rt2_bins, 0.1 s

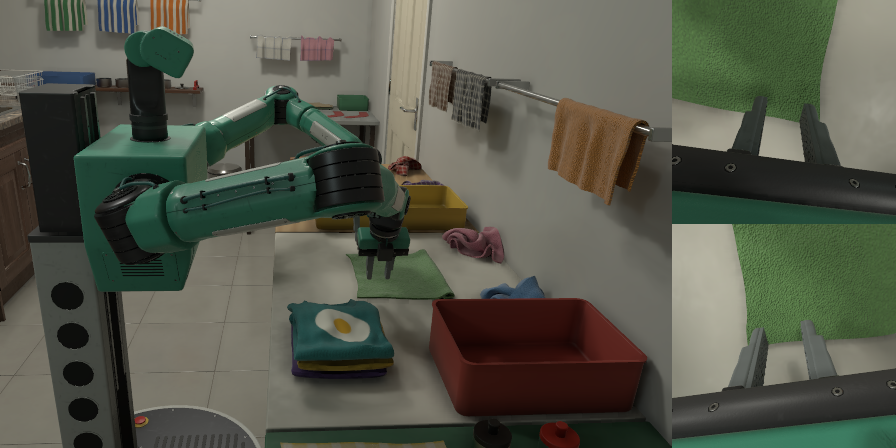R 551 -27 59, 1 32 -95, 100 -1 0, 32. L 554 195 61, 1 -31 -95, -100 1 -1, 32. Base. Camera 315 -1192 610, 11 93 -34, 99 -10 3

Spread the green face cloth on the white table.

0 123 128 122 128 128 128 182 124 128 122 128 128 128 182 128 128 128
